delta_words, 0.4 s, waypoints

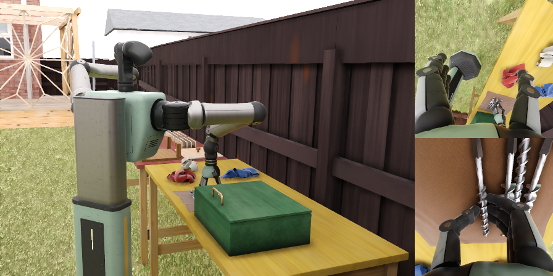R 24 614 1843, 0 100 0, -95 0 -31, 12, tips 0 -16 145, 23 13 146, 0 13 146, -23 13 146. L -431 341 2203, 0 100 -1, 83 1 56, 126, tips 0 76 145, 23 -74 147, 0 -74 147, -23 -74 147. Base. Camera 634, 0 18 98, 100 -1 0

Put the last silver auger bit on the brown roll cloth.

R right 0 open 3t500499499i500503500m500503500r500502500 L right 0 tipaway 0 B500500500
